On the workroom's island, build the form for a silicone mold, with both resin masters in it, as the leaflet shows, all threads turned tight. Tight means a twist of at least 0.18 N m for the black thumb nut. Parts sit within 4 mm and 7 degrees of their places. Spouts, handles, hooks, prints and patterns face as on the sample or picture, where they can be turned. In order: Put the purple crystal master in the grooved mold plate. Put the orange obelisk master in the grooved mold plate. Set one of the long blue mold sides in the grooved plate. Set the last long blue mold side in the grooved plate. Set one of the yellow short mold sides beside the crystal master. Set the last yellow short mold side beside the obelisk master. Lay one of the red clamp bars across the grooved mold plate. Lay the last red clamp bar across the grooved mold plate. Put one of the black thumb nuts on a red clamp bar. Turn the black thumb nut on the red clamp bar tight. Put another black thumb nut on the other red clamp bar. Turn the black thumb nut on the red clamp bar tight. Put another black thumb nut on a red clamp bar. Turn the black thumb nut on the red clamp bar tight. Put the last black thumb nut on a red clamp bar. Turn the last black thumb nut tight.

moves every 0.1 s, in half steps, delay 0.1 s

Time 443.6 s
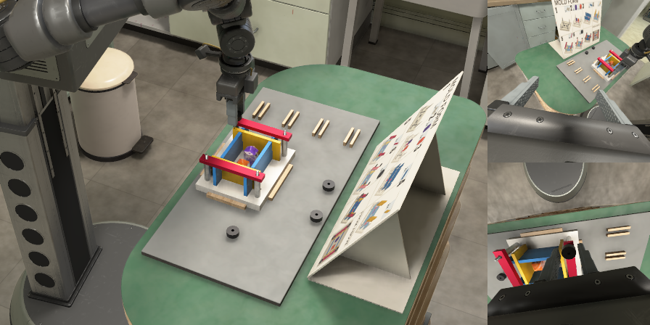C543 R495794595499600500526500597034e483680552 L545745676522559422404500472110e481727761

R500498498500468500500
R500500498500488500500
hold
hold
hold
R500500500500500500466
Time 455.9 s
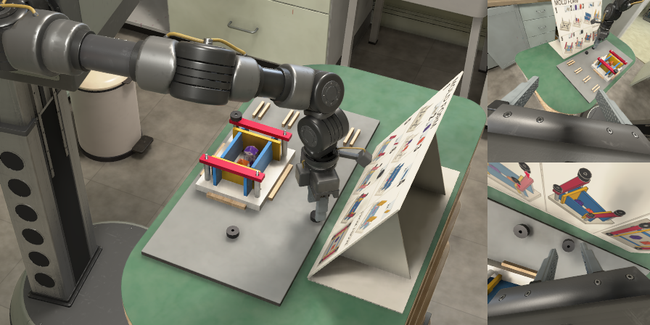C543 R536808538500600499522500402044e483710523 L545745676522559422404500472110e481727761

R500528500502500500500
R500518500
hold
hold
hold
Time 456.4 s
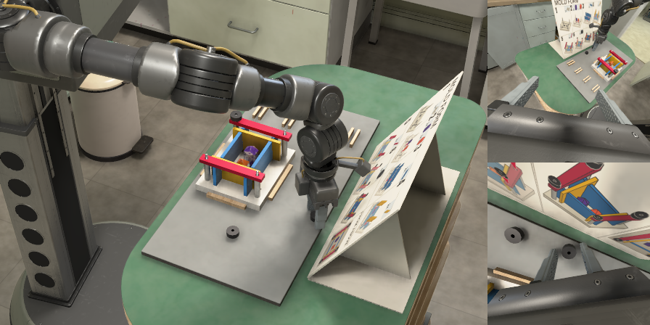C543 R536813538500600500522500402044e483714524 L545745676522559422404500472110e481727761

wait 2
R500500500500500500460
R500500500500500500460
R500500500500500500460
R500500498500500500469
hold
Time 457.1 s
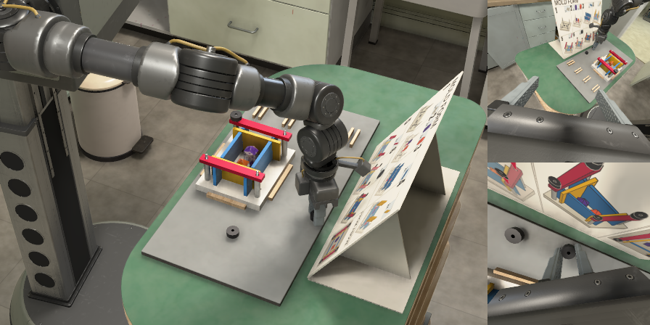C543 R536813538500600500522500402025e483714524 L545745676522559422404500472110e481727761

hold
R498500500
hold
hold
R500500500
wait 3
R500488500
R498472500500496500500
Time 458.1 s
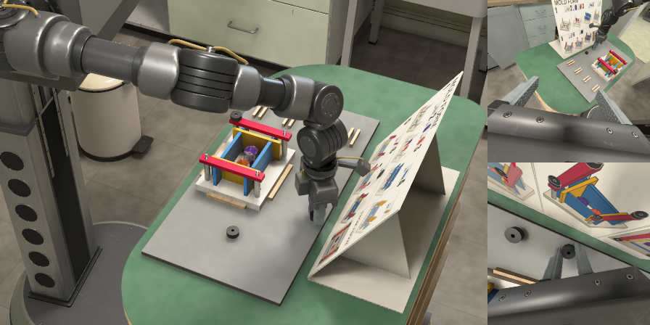C543 R536813538500600500522500402024e483714524 L545745676522559422404500472110e481727761

R491452504500486500500
R479438508500470500500
R468428514500446500500
R457424518500424500500
R442430527500408502500e474430472
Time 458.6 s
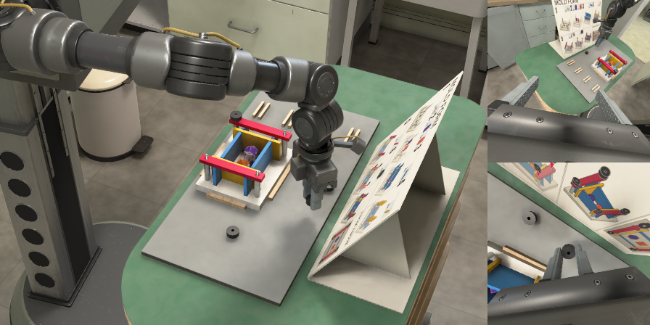C543 R533801539500600500542500409024e480703519 L545745676522559422404500472110e481727761

R432438531500398502500e470436471
R427450534500394500500
R421456535500390500500
R417464538500392502500
R416472538500394502500
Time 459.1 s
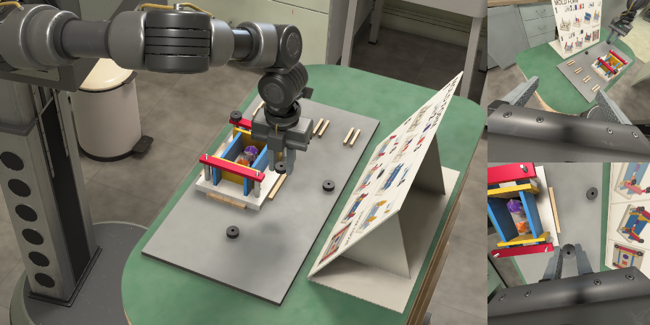C543 R516786547501600500597499475024e473685513 L545745676522559422404500472110e481727761

R414484540500392502500
R412494539500392502500
R414506538500392502500e496478513
R417516538500394502500e506486519
R427524534500404500500
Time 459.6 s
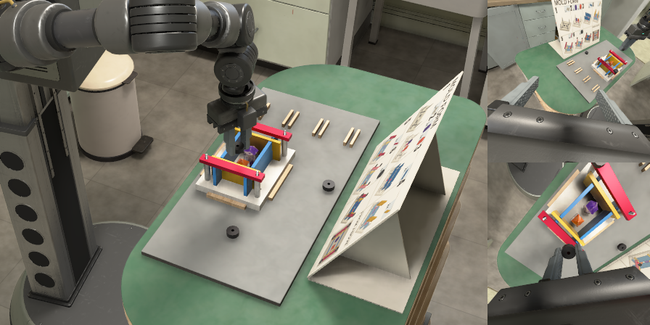C543 R494783557500600500577500564024e469676513 L545745676522559422404500472110e481727761

R440528529500418500500
R457524520500442500500
R474516511500462502500
R487508505500482502500
R494504503500494500500
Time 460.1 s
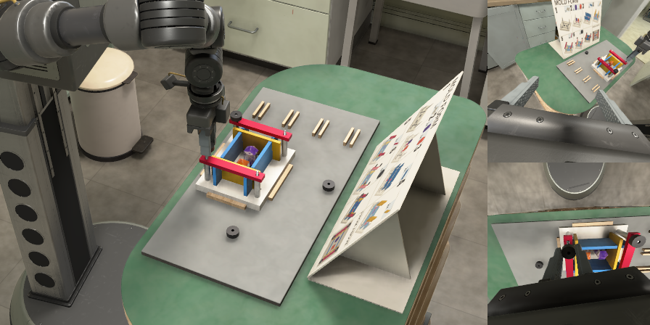C543 R480788563500600500524500597024e473678517 L545745676522559422404500472110e481727761

hold
R500500500
hold
hold
R500502498
R500506498
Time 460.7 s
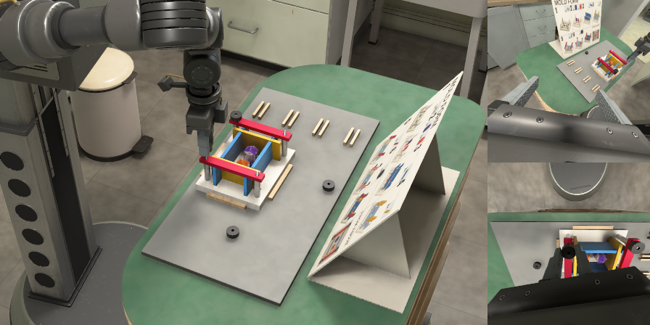C543 R480789563500600500521500598024e473678518 L545745676522559422404500472110e481727761

R500512500
R500514500
R500516500
R498516500
R498514500
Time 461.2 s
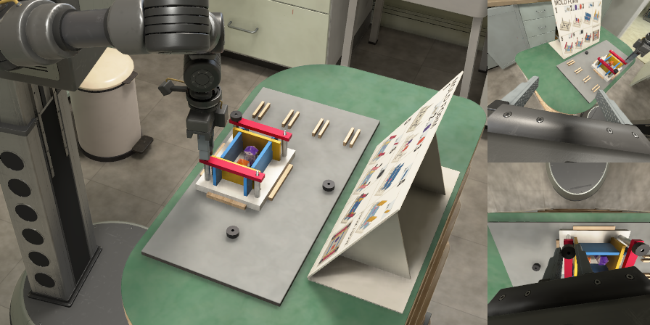C543 R480791563500600500521500598024e474681518 L545745676522559422404500472110e481727761

R500510500
hold
hold
R500504500500528500500
R500502500500558500500e500500502
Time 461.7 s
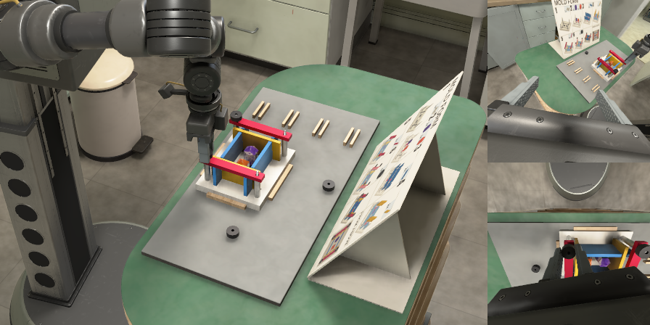C543 R480793563500600500521500598024e475682518 L544745676522559422404500472110e481727761

R500502500500590500500
R500502500500608500500e500502500
R500500500502618500500
R500500500500620500500
R500500502500620500500e502502500
